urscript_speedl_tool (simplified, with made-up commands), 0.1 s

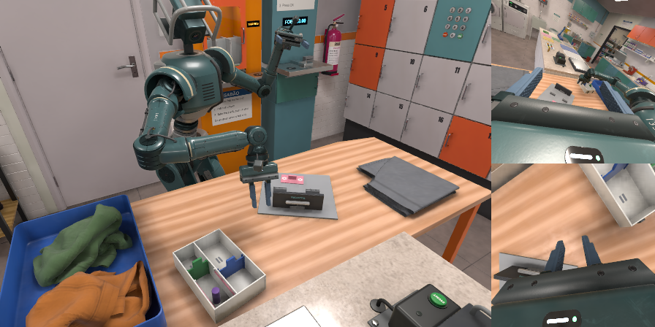R 36 568 730, 8 93 -36, -97 -1 -23, 34. L 204 199 1360, 11 7 -99, -97 -21 -12, 110. Base. Camera 1536, -1 50 86, 100 2 0

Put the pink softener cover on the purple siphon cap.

right: speedl(in_tool([-0.111, -0.119, -0.034, 0.19, 0.04, -0.64]), a=5)
right: rq_move(177)
left: speedl(in_tool([0.000, 0.000, 0.000, 0.00, 0.00, 0.00]), a=5)
left: rq_move(0)
set_base([0.000, 0.000, 0.00])
